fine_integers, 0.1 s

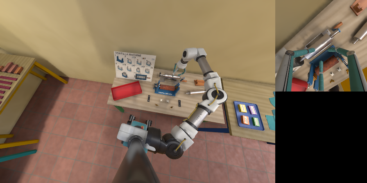R 693 -221 182, 1 -1 -100, -89 -46 0, 54, tips 0 -32 199, 29 17 199, -30 17 199. Base. Camera 84 9 1019, 34 11 -93, 28 -96 0
69293,-22092,18210,26830,-16254,231,5430,0,-3243,19948,2940,1696,19929,-2970,1714,19925,0,0,0

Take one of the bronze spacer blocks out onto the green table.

66712,-23733,20938,29263,-11217,129,4715,0,-2997,19897,2633,1542,19878,-2662,1560,19874,9,-14,3
